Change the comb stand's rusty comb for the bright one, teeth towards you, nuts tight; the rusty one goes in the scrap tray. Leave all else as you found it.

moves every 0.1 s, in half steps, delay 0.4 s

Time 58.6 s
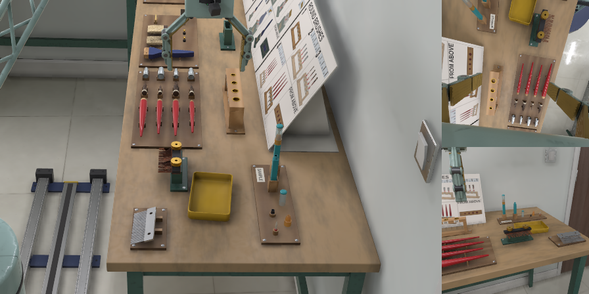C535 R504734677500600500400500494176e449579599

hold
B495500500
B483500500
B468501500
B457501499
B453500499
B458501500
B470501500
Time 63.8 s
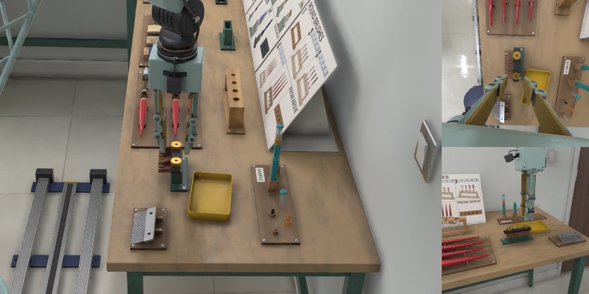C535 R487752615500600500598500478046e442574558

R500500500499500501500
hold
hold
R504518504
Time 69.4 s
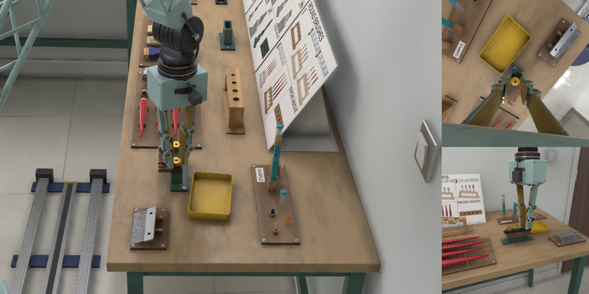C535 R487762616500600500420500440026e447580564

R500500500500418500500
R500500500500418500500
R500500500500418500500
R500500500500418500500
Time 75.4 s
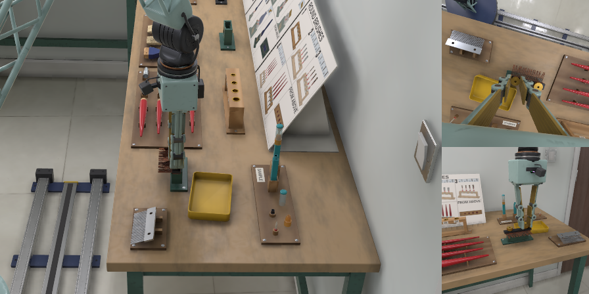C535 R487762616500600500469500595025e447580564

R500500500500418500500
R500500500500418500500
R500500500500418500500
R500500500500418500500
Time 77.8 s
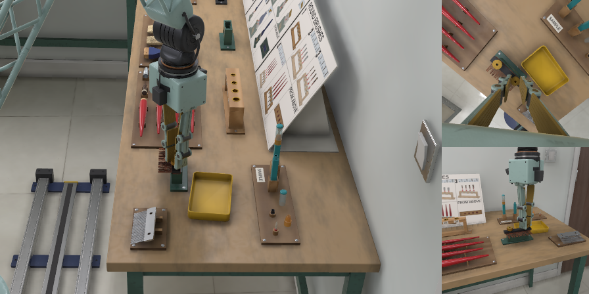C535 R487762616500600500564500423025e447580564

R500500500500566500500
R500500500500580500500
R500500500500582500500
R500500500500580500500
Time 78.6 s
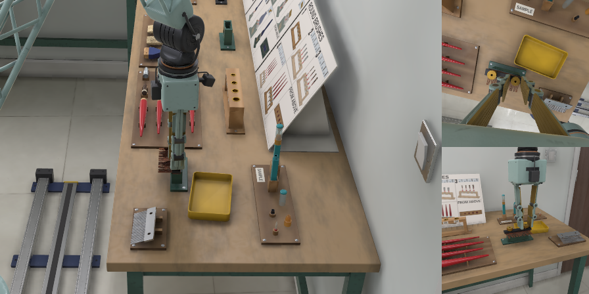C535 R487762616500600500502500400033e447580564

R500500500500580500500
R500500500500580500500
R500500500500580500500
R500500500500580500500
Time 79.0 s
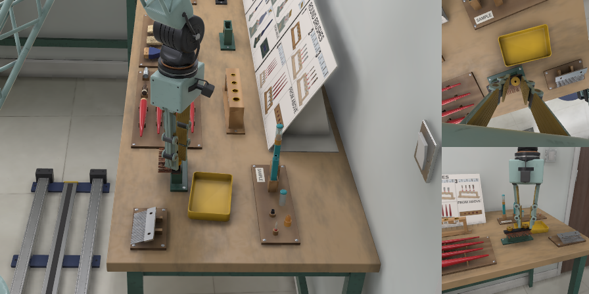C535 R487762616500600500444500417033e447580564

R500500500500580500500
R500500500500580500500
R500500500500582500500
R500500500500582500500
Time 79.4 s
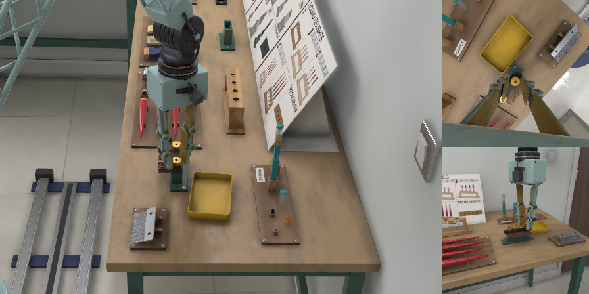C535 R487762616500600500407500464033e447580564

R500500500500580500500
R500500500500580500500
R500500500500580500500
R500500500500582500500
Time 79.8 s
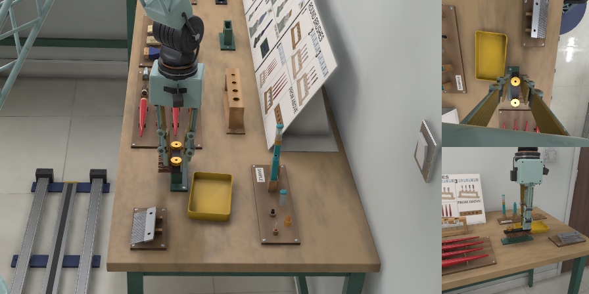C535 R487762616500600500403500524033e447580564

R500500500500580500500
R500500500500580500500
R500500500501580501500
R500500500501582501500
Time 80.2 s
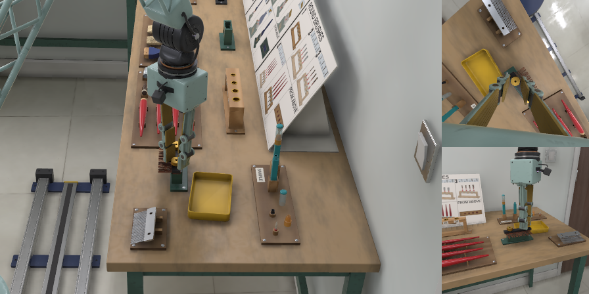C535 R487762616500600500434500575033e447580564

R500500500500582500500
R500500500500580500500
R500500500500580500500
R499500499500580500500
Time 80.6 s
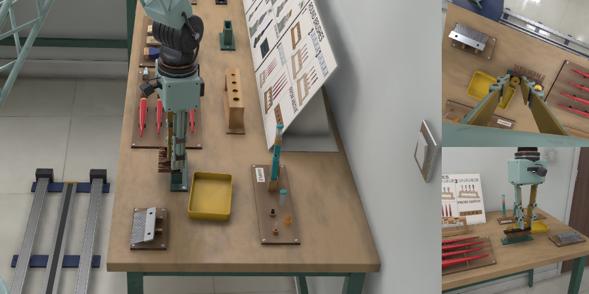C535 R487762616500600500489500599034e447580564

R500500500500582500500
R500500500500582500500
R500500500500574500481
R500500500500546500500
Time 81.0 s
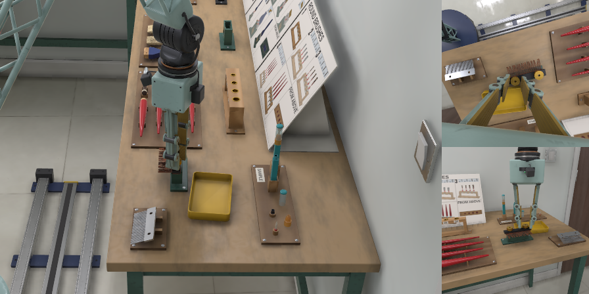C535 R487762616500600500548500587033e447580564

R500500500500512500500
R500500500500468500500
R500500500500434500500
R500500500500418500500
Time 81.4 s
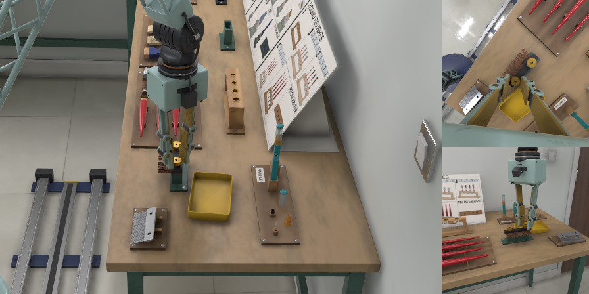C535 R487762616500600500588500548033e447580564

R500500500500416500500
R500500500500418500500
R500500500500418500500
R500500500500418500500
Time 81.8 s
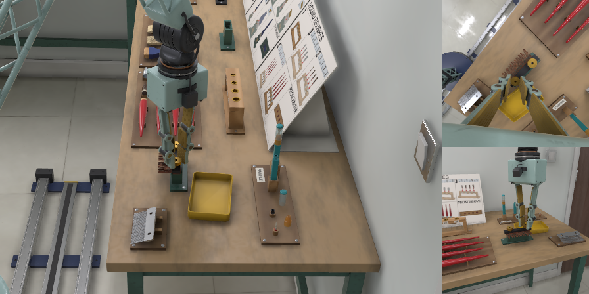C535 R487762616500600500570500571025e447580564

R500500500500418500500
R500500500500418500500
R500500500500418500500
R500500500500418500500
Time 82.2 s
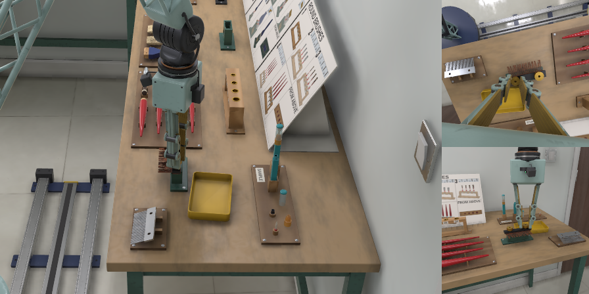C535 R487762616500600500515500599025e447580564

R500500500500418500500
R500500500500418500500
R500500500500418500500
R500500500500418500500
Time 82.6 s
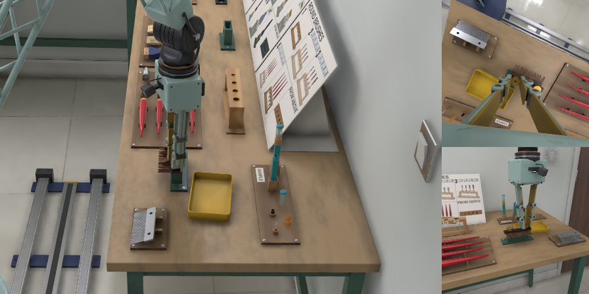C535 R487762616500600500455500589025e447580564

R500500500500418500500
R500500500500418500500
R500500500500418500500
R500500500500418500500
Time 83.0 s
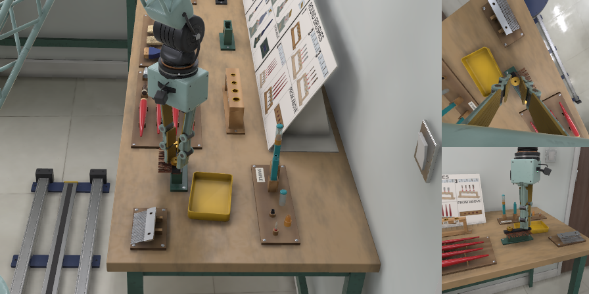C535 R487762616500600500412500547025e447580564

R500500500500418500500
R500500500500418500500
R500500500500418500500
R500500500500418500500
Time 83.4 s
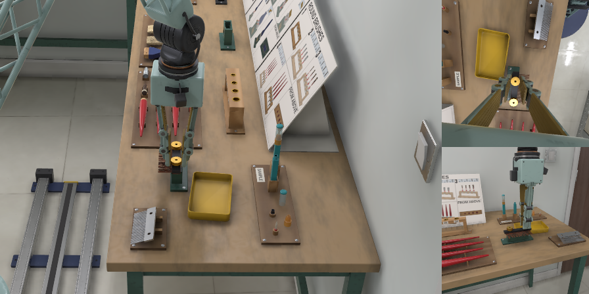C535 R487762616500600500401500486025e447580564

R500500500500418500500
R500500500500418500500
R500500500500418500500
R500500500500418500500
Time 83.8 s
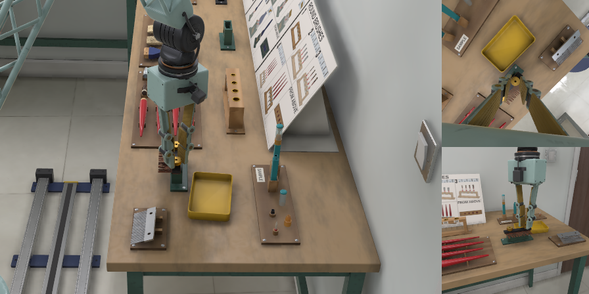C535 R487762616500600500427500431025e447580564

R500500500500418500500
R500500500500418500500
R500500500500418500500
R500500500500418500500
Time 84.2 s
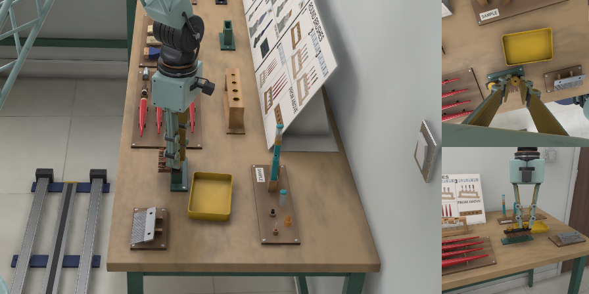C535 R487762616500600500481500402025e447580564

R500500500500428500500
R500500500500458500500
hold
hold
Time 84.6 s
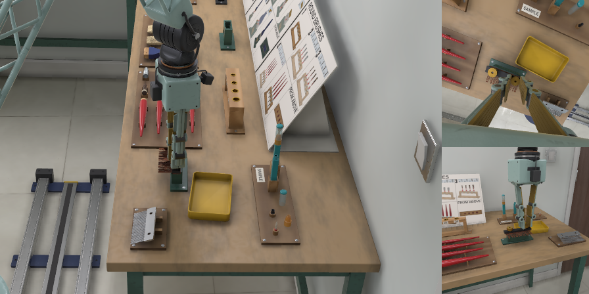C535 R487762616500600500541500409025e447580564

R500500500500504500510
R500500500500514500509
R500500500500540500500
R500500500500566500500
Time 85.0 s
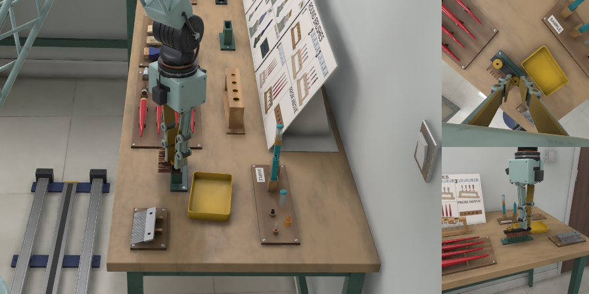C535 R487762616500600500564500423025e447580564

R500500500500578500500
R500500500500582500500
R500500500500582500500
R500500500500582500500
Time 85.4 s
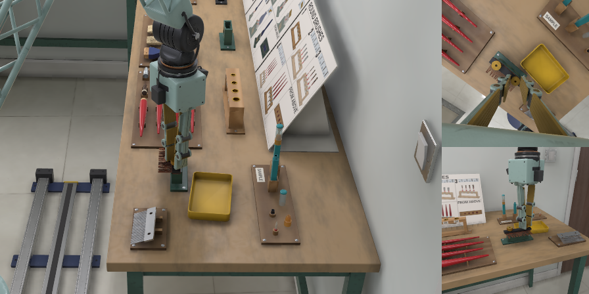C535 R487762616500600500546500411034e447580564

R500500500500582500500
R500500500500580500500
R500500500500580500500
R500500500500582500500
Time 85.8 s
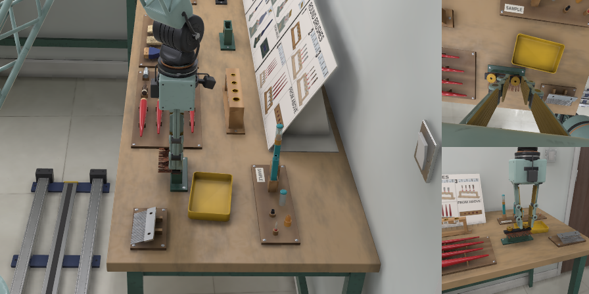C535 R487762616500600500487500401034e447580564

R500500500500582500500
R500500500500580500500
R500500500500580500500
R500500500500580500500
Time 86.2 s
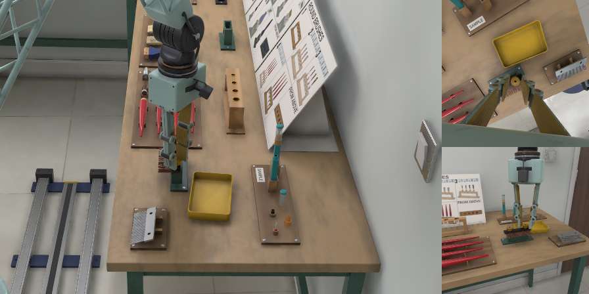C535 R487762616500600500432500426034e447580564

R500500500500580500500
R500500500500580500500
R500500500500582500500
R500500500500582500500
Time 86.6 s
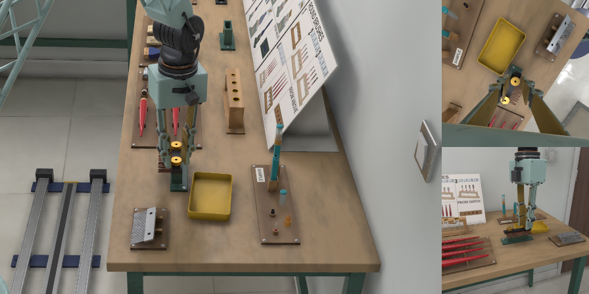C535 R487762616500600500402500479034e447580564

R500500500500580500500
R500500500500580500500
R500500500500580500500
R500500500500580500500
